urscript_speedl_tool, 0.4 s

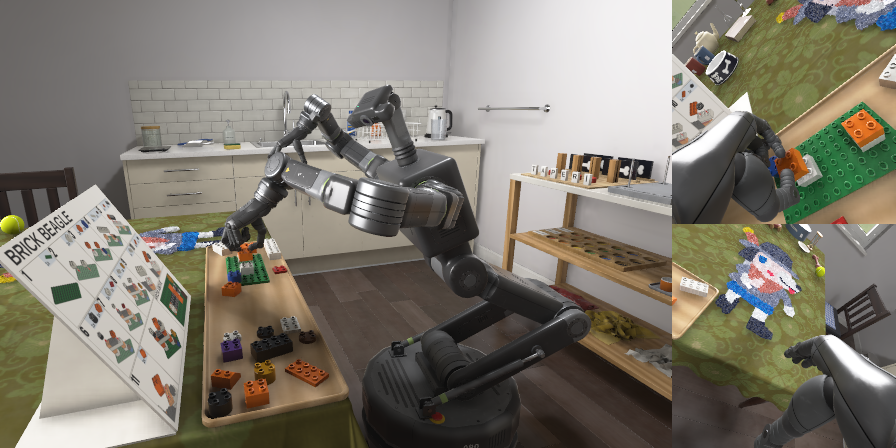R -162 197 1430, 0 100 0, -99 0 -13, 96, tips 15 -12 123, 21 106 124, 4 106 125, -13 107 122, -28 104 102. L -227 336 962, 0 100 -1, 97 0 26, 8, tips 18 -30 107, 18 -61 109, 7 -45 63, -10 -43 56, -22 -42 51. Base. Camera 403, 0 27 96, 100 2 0

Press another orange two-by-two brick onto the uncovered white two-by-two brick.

speedl(in_tool([0.000, 0.000, 0.000, 0.00, 0.00, 0.00]), a=5) # right
rq_move(0) # right
set_thumb([0.000, 0.000, 0.000]) # right
set_index([0.000, 0.000, 0.000]) # right
set_middle([0.000, 0.000, 0.000]) # right
set_ring([0.000, 0.000, 0.000]) # right
set_little([0.000, 0.000, 0.000]) # right
speedl(in_tool([0.006, 0.003, 0.025, 0.00, 0.00, 0.00]), a=5) # left
rq_move(255) # left
set_thumb([0.000, 0.000, 0.000]) # left
set_index([0.000, 0.000, 0.000]) # left
set_middle([0.000, 0.000, 0.000]) # left
set_ring([0.000, 0.000, 0.000]) # left
set_little([0.000, 0.000, 0.000]) # left
set_base([0.000, 0.000, 0.000])
